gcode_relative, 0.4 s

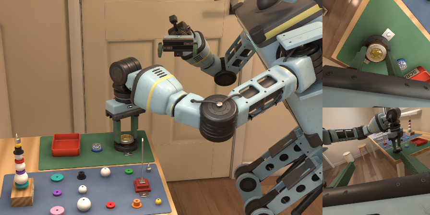R 416 -89 184, 12 99 -7, 99 -12 -6, 110. L 589 248 36, 0 1 -100, 83 55 0, 46. Camera 562 1608 758, -5 -91 -42, -100 4 3

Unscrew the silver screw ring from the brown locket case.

T2 G91 G1 X-0.2 Y0.1 Z-0.2 A0.1 B-0.3 C-0.3 S61.1
